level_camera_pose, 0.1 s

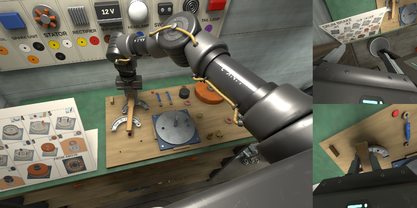R -119 553 502, 0 100 0, 100 0 4, 29. L -425 133 123, 10 97 20, 96 -4 -26, 110. Base. Head -18 50. Camera 629, 0 77 64, 100 0 0
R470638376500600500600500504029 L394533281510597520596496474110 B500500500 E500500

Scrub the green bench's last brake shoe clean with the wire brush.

R483639375500600500600500503000 L394533281509597520596496474110
